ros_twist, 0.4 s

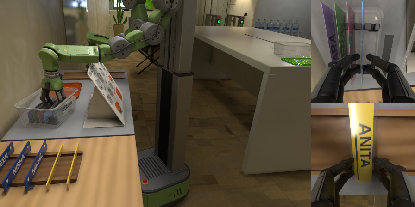R 278 -534 883, 0 0 -100, 95 -30 0, 42, tips 18 -28 147, 18 30 147, -18 30 147, -18 -31 147. L 638 119 924, 7 -5 -100, -83 55 -9, 14, tips 19 15 147, 18 -15 147, -18 -15 147, -18 15 147. Base. Camera 694 1243 1410, -44 -80 -41, -88 47 3

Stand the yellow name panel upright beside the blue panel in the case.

right_twist: {linear: {x: 0.000, y: -0.002, z: 0.026}, angular: {x: 0.00, y: 0.00, z: 0.00}}
right_gripper: {position: 0.028}
right_thumb: {thumb_x: 0.000, thumb_y: 0.000, thumb_z: 0.000}
right_index: {index_x: 0.000, index_y: 0.000, index_z: 0.000}
right_middle: {middle_x: 0.000, middle_y: 0.000, middle_z: 0.000}
right_ring: {ring_x: 0.000, ring_y: 0.000, ring_z: 0.000}
left_twist: {linear: {x: 0.001, y: -0.001, z: 0.000}, angular: {x: 0.00, y: 0.00, z: 0.00}}
left_gripper: {position: 0.013}
left_thumb: {thumb_x: 0.000, thumb_y: 0.000, thumb_z: 0.000}
left_index: {index_x: 0.000, index_y: 0.000, index_z: 0.000}
left_middle: {middle_x: 0.000, middle_y: 0.000, middle_z: 0.000}
left_ring: {ring_x: 0.000, ring_y: 0.000, ring_z: 0.000}
cmd_vel: {linear: {x: 0.000, y: 0.000}, angular: {z: 0.000}}
